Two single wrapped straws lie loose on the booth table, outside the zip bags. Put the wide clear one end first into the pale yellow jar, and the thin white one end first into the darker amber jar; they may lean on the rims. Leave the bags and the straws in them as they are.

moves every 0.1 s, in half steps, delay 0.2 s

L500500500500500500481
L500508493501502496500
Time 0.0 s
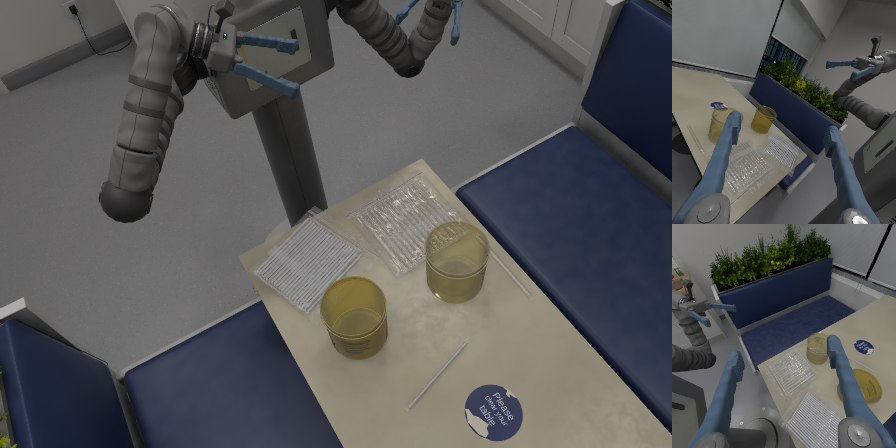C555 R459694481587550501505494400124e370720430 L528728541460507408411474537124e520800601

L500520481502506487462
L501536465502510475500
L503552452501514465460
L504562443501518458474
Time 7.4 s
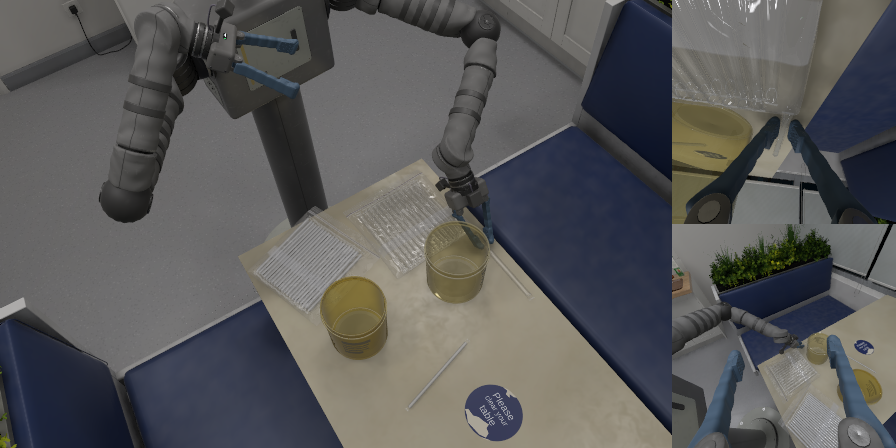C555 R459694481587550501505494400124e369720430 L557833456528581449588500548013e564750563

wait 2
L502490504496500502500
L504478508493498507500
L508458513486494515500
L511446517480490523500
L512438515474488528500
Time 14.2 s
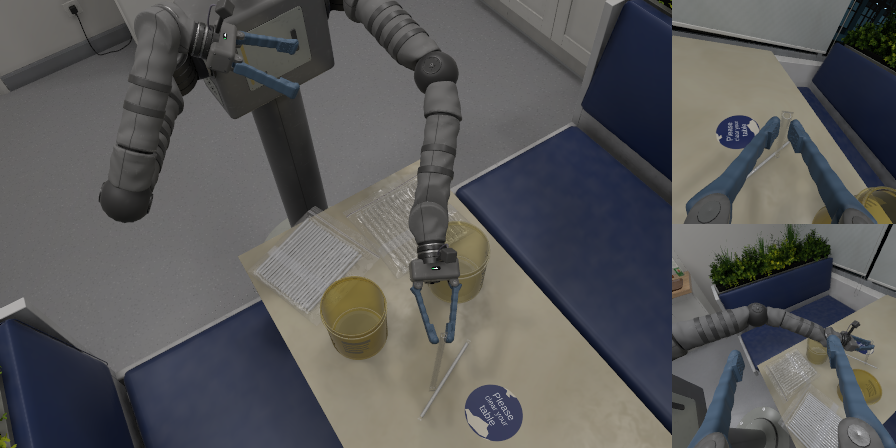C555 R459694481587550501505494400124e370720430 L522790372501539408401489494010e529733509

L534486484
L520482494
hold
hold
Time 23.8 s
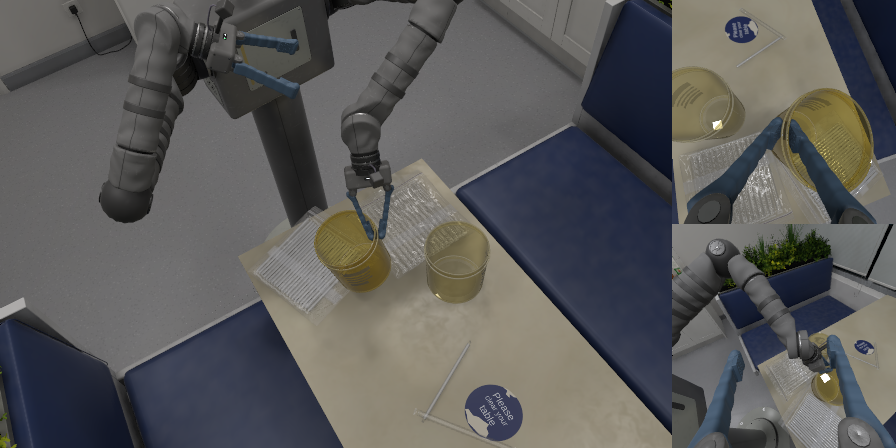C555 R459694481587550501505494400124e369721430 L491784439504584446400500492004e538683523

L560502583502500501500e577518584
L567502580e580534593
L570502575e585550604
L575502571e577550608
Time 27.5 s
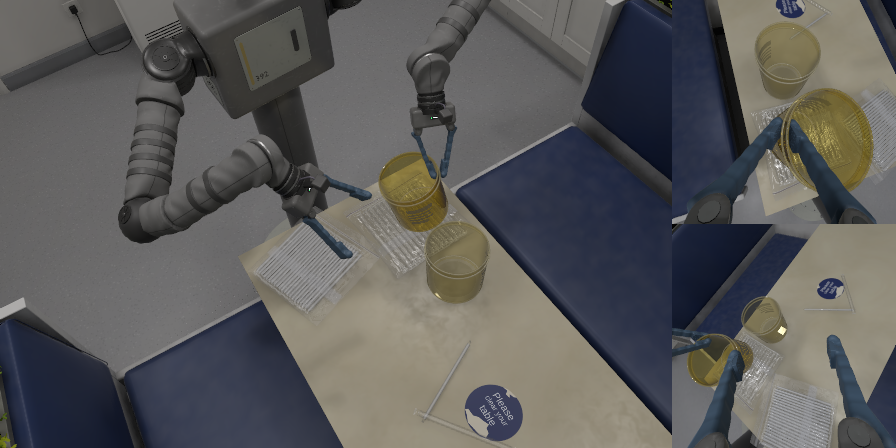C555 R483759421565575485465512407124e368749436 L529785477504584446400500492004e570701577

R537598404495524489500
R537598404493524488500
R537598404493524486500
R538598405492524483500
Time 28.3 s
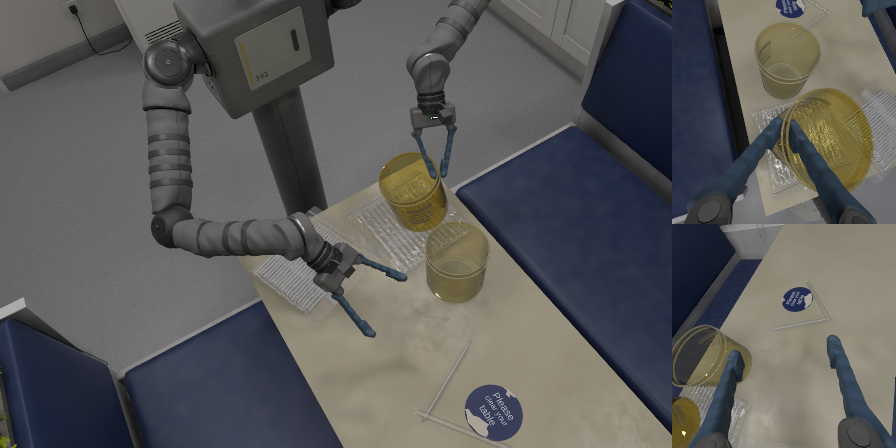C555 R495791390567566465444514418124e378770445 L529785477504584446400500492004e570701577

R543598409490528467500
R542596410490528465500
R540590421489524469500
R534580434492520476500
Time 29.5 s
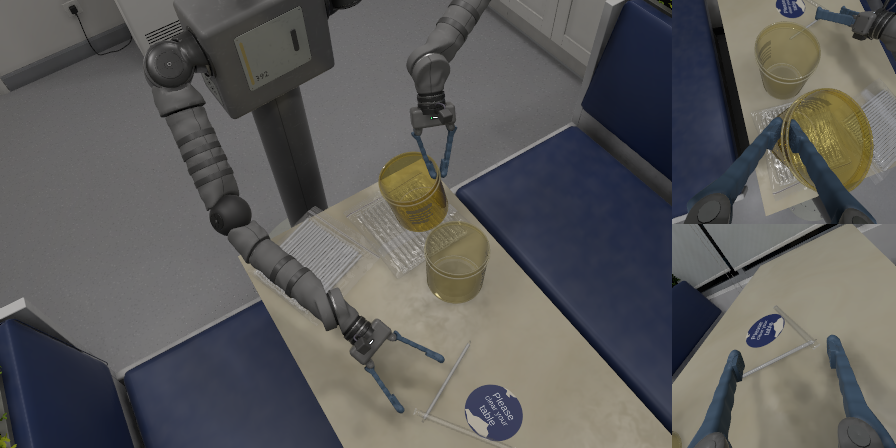C555 R509823362571540443431527433124e404778457 L529785477504584446400500492004e570701577

R508504491
R518510483500498500500
R523514479
R516510472
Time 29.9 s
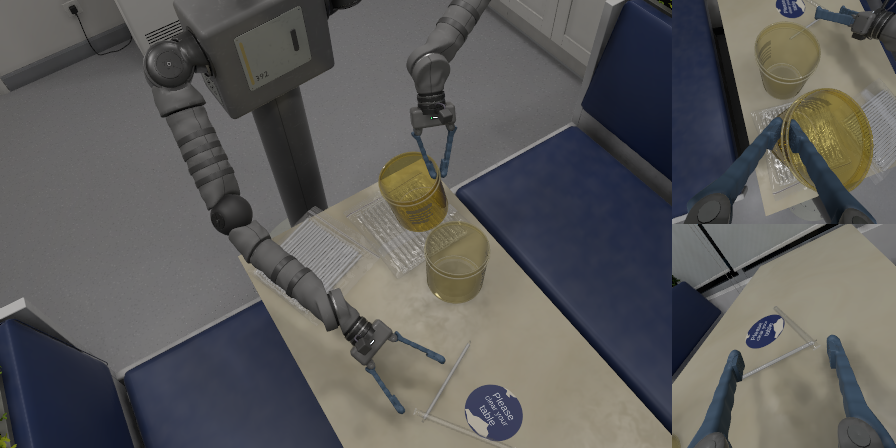C555 R510823361572540443431527433124e407776456 L529785477504584446400500492004e570701577

R507506471
R507504476500502500500
R505504484
R507504493e551466507
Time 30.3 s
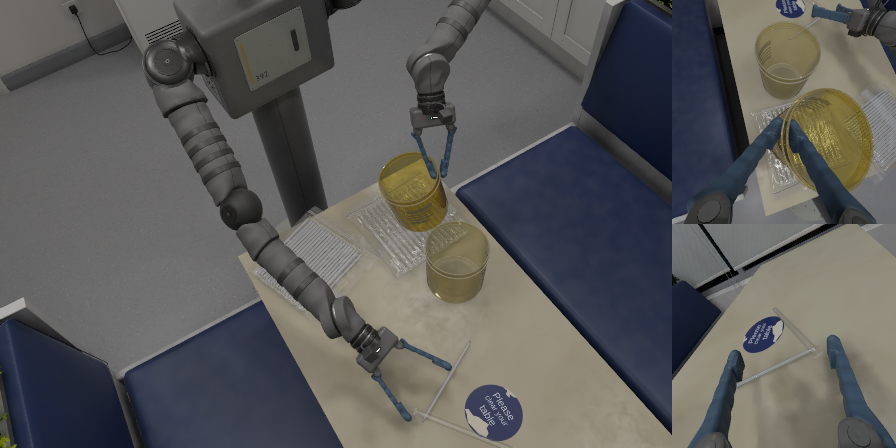C555 R512825357572540443431527433124e415768454 L529785477504584446400500492004e570701577

R506504499e536474504
Re521484502
hold
hold
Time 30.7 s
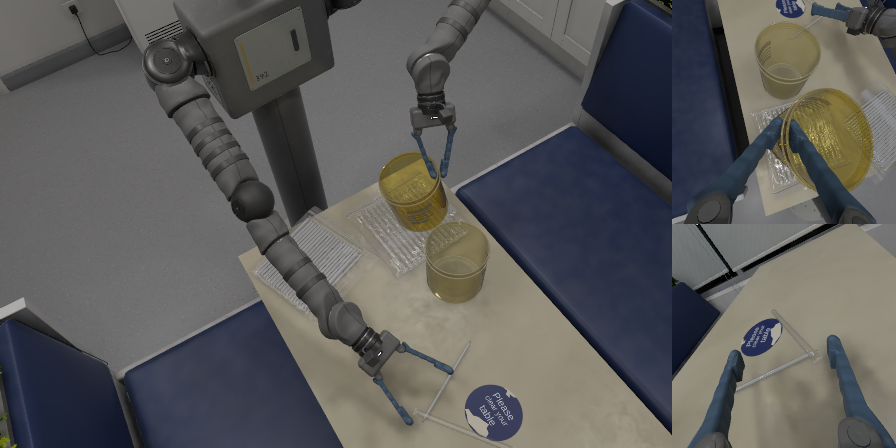C555 R513825356572540443431527433124e422764455 L529785477504584446400500492004e570701577

R500500500
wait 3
R503500502
R507500507500498500500
R511500509
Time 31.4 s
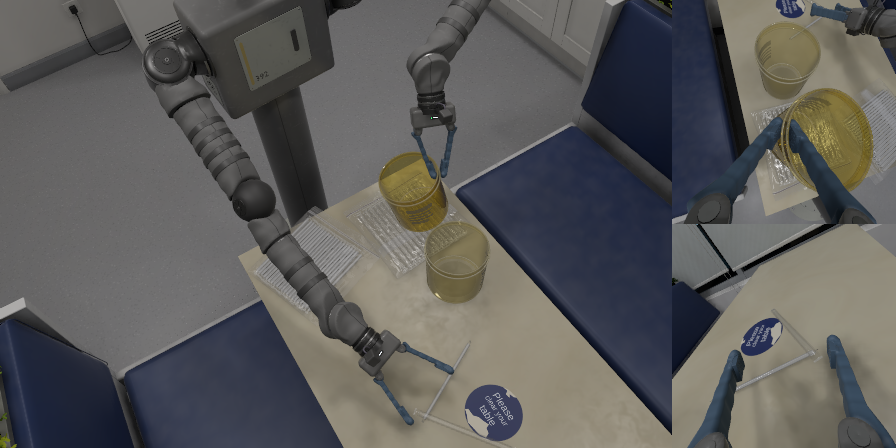C555 R513825356572540443431527433124e422764455 L529785477504584446400500492004e570701577

R512500510
R513500513500498500500
R515500514
R513498516499496502500
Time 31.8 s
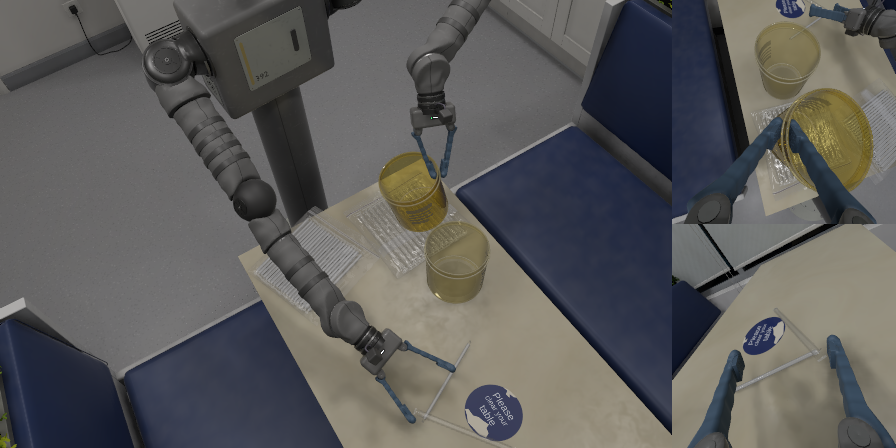C555 R515825358572540444432527432124e422764455 L529785477504584446400500492004e570701577

R515498524500496500500
R515500532500496500500
R518502538500494500500e458522491
R518502538e467514492
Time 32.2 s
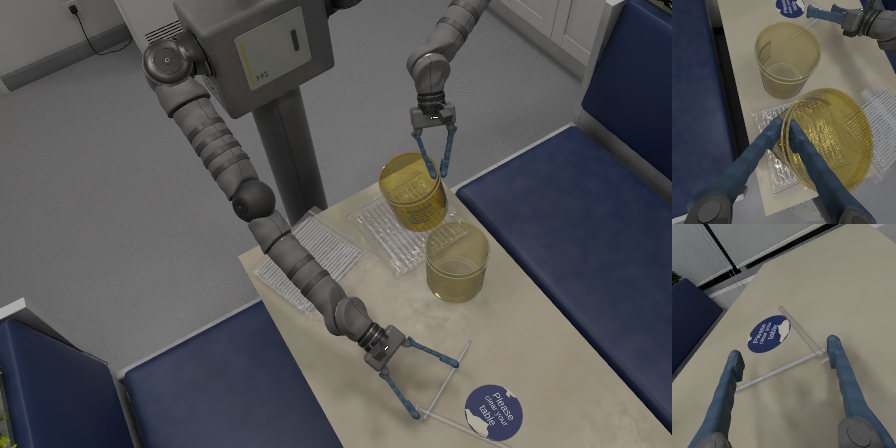C555 R517825361573540445433527431124e419767455 L529785477504584446400500492004e570701577

R519504536501494498500e474512495
R519502536503494499500e483514501
R519500534e488514504
R518498531502496501500
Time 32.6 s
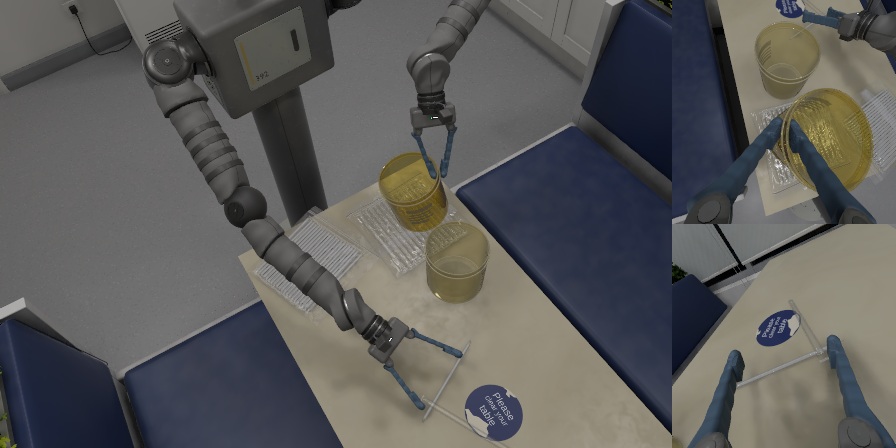C555 R521825367575540447435527429124e415769455 L529785477504584446400500492004e570701577

R519498529500496500500
R518498524500496500500
R513500520
R505498515
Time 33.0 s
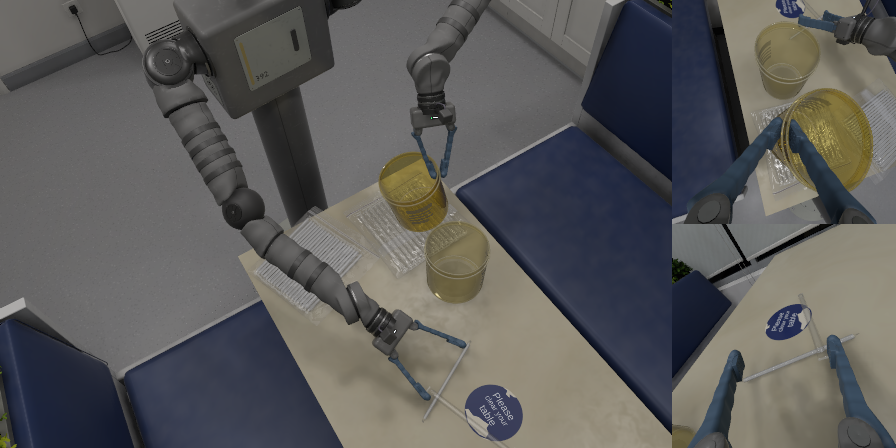C555 R524825371576541449437527427124e414772456 L529785477504584446400500492004e570701577

R492494512
R480486516
R471484519499500502469
R468488508499502509500
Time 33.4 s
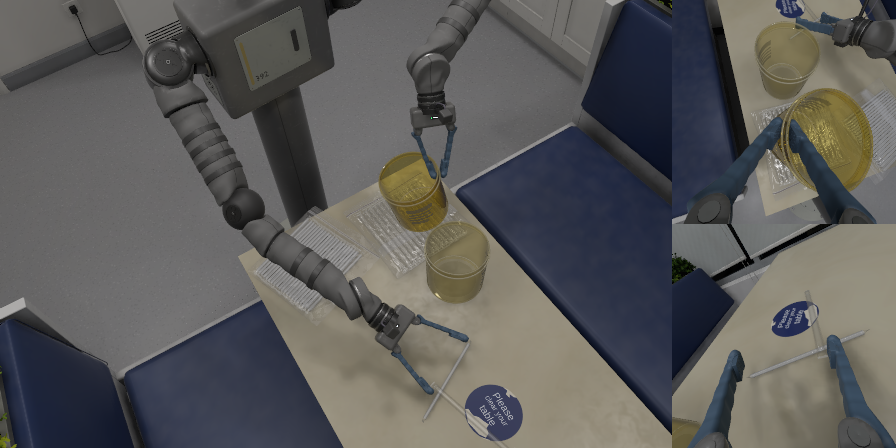C555 R525825374576541450437527427124e413773457 L529785477504584446400500492004e570701577

R468498491497502519460
R469510477495502530460
R467516471495502537460
R465518470494504539460
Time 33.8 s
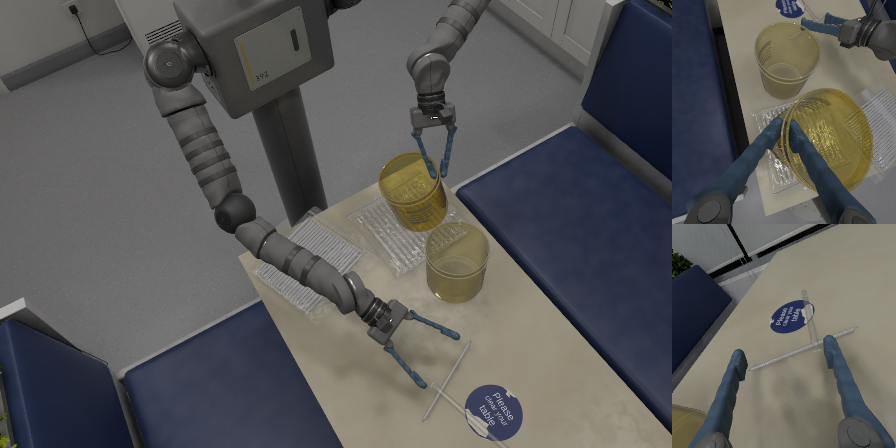C555 R519824375573545449435522427089e406778458 L529785477504584446400500492004e570701577

R467516471496504536461
R474516478496502528500
R482510481497502522500
Re508480488
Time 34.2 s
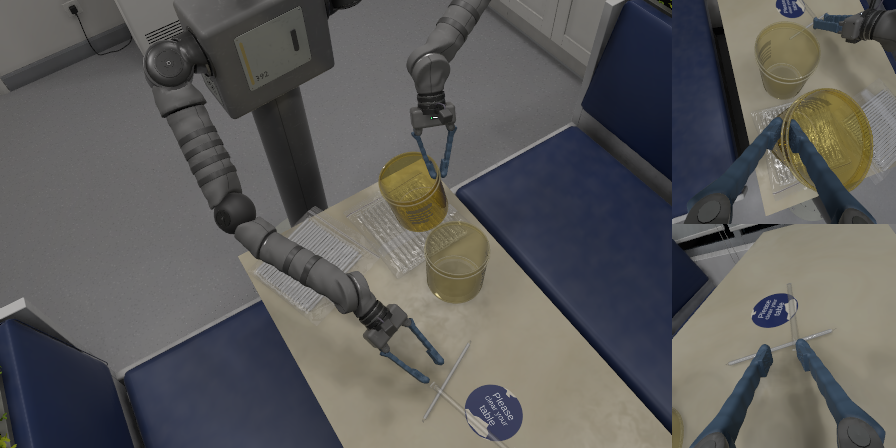C555 R514826370562557446431506428028e408774455 L529785477504584446400500492004e570701577

R494502494
hold
R498500499
hold
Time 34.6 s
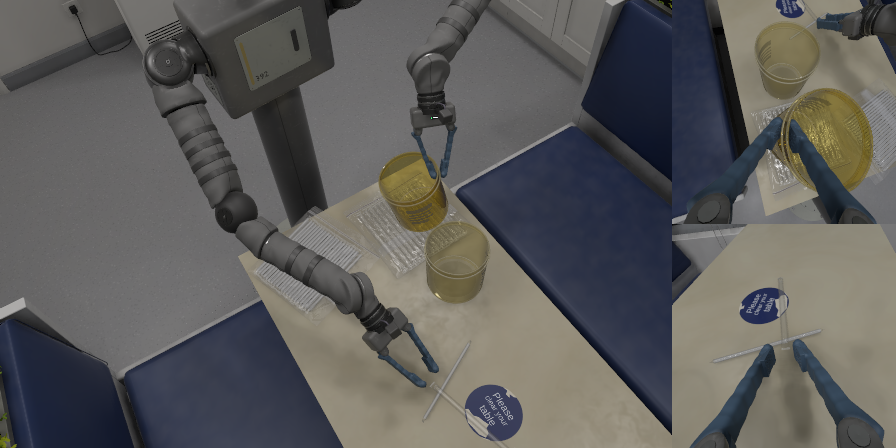C555 R512828369557561445431500428028e409772454 L529785477504584446400500492004e570701577

hold
R507502493497500498500
R514504485493502496500
R521506478493502493500
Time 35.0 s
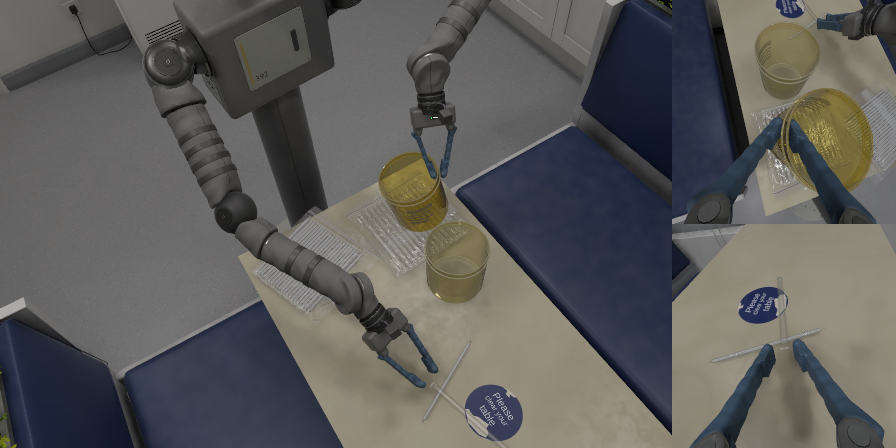C555 R512828368557561445430500428028e410771454 L529785477504584446400500492004e570701577

R523506477491502492500
R520508477491502492500
R519506482491502492500
R515504484493502493500
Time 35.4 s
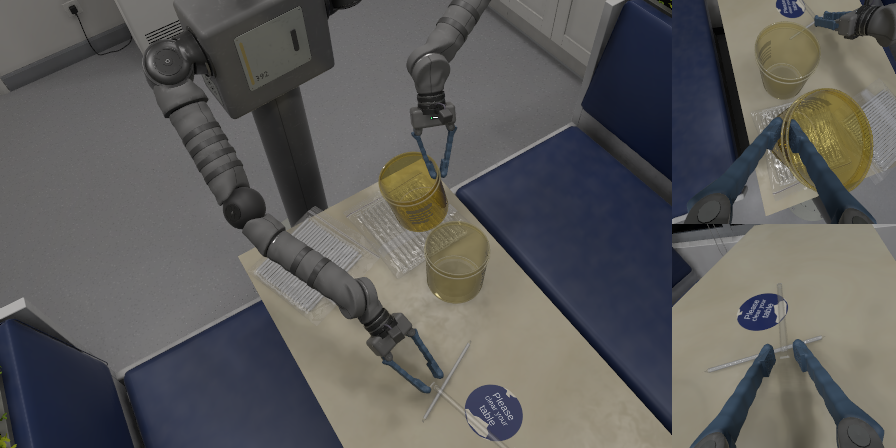C555 R515829365559556442430500429028e417769455 L529785477504584446400500492004e570701577

R512504486
hold
R503500495498500499500
R501502498
